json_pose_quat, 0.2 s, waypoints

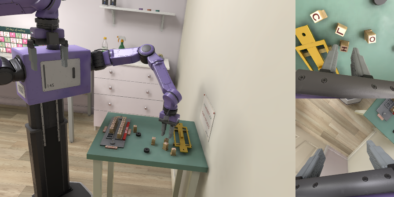R 391 -163 452, 0 0 -100, 0 100 0, 94. L 560 351 67, 0 0 -100, -96 -28 0, 31. Base. Camera 1153 -476 666, -63 68 -38, 71 70 10
{"right": {"position": [0.391, -0.163, 0.452], "rotation": [0.000, 0.000, 1.000, 0.000], "gripper": 0.094}, "left": {"position": [0.560, 0.351, 0.067], "rotation": [0.002, -0.799, 0.601, 0.002], "gripper": 0.031}, "base": [0.000, 0.000, 0.000]}

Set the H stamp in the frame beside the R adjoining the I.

{"right": {"position": [0.392, -0.163, 0.452]}, "left": {"position": [0.561, 0.351, 0.045], "rotation": [-0.001, -0.797, 0.605, -0.002]}}
